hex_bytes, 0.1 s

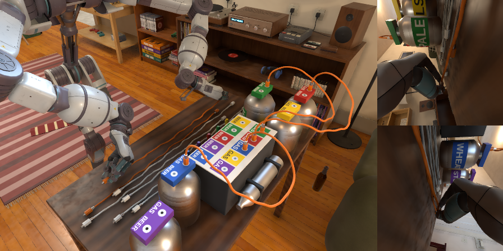R -304 736 616, -53 55 -65, 74 -7 -67, 1, tips 20 44 153, 24 74 156, 9 56 79. L 182 736 1173, 57 54 61, -76 7 65, 2, tips 21 -43 152, 24 -74 155, 9 -56 78. Base. Camera 781, -1 63 78, 100 1 0

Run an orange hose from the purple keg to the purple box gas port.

7CE8067D3800800800FFF8008008008008008008008008007D57F97C7800800800FFF800800800800800800800800800800800800
